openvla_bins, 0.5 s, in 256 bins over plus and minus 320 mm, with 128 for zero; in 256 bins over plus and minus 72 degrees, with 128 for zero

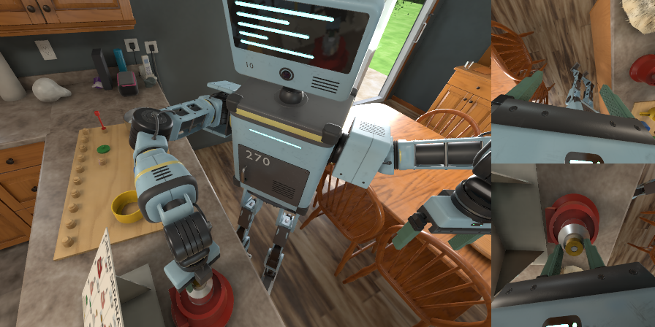R -118 284 562, -6 73 68, 70 -46 55, 41. L 365 159 460, -6 72 69, -100 -3 -5, 110. Base. Camera 797, 6 -72 -69

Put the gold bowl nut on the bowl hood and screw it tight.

128 128 128 134 59 63 94 128 128 128 128 128 128 255 128 128 128
